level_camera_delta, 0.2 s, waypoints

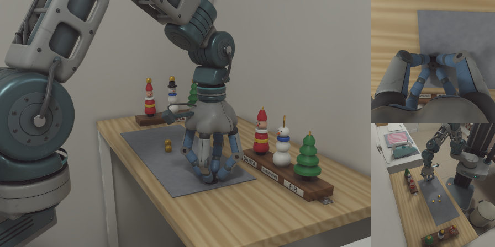R 49 341 749, 0 100 0, 35 0 94, 28, tips 0 -23 158, 23 0 157, 0 23 157, -23 0 157. Camera 370, -1 30 95, 100 2 0

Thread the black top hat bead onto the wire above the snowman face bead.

R500505500500500500501t500500499i500500499m500501500r500500500
